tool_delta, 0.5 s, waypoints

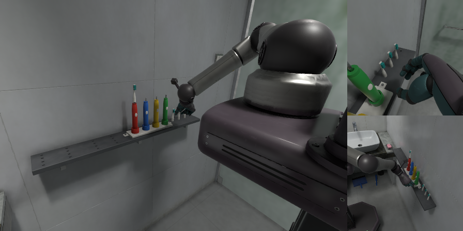R 50 316 858, -42 80 44, 71 -1 70, 26, tips 15 26 124, 24 67 125, 7 67 125, -10 41 66, -22 39 60. Base. Camera 415, 2 37 93, 100 -6 0

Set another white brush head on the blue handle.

R510652582500502503500t500500500i500500500m500500500r500500499l500500500 B500500500
